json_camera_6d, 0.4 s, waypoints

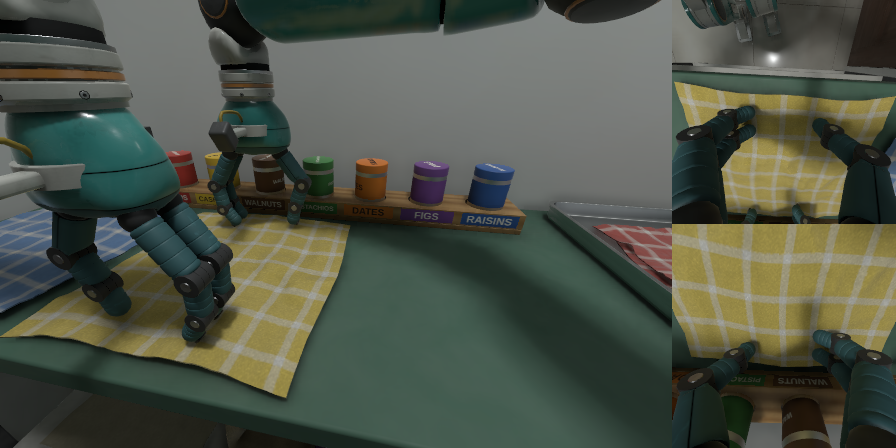R -102 -16 375, 0 89 46, -100 -4 8, 63, tips 0 -41 146, 12 39 146, -12 40 147. L -145 66 211, 1 89 46, -98 -7 17, 63, tips 0 41 146, 12 -39 147, -12 -40 147. Base. Head -3 27. Camera 182, 0 -89 -45
{"right": {"position": [-0.102, -0.016, 0.375], "rotation": [-0.088, 0.457, -0.885, -0.996, -0.044, 0.077], "gripper": 0.063, "thumb": [0.000, -0.041, 0.146], "index": [0.012, 0.039, 0.146], "middle": [-0.012, 0.040, 0.147]}, "left": {"position": [-0.145, 0.066, 0.211], "rotation": [-0.187, 0.451, -0.873, -0.982, -0.073, 0.173], "gripper": 0.063, "thumb": [0.000, 0.041, 0.146], "index": [0.012, -0.039, 0.147], "middle": [-0.012, -0.040, 0.147]}, "base": [0.000, 0.000, 0.000], "head": [-0.052, 0.470]}

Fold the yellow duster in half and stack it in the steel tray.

{"right": {"position": [-0.103, -0.006, 0.380], "rotation": [-0.089, 0.456, -0.885, -0.996, -0.051, 0.073], "gripper": 0.064, "thumb": [0.000, -0.041, 0.146], "index": [0.012, 0.040, 0.147], "middle": [-0.012, 0.040, 0.147]}, "left": {"position": [-0.145, 0.077, 0.216], "rotation": [-0.187, 0.451, -0.873, -0.982, -0.073, 0.173], "gripper": 0.064, "thumb": [0.000, 0.041, 0.146], "index": [0.012, -0.040, 0.147], "middle": [-0.012, -0.040, 0.147]}, "base": [0.000, 0.000, 0.000], "head": [-0.053, 0.471]}
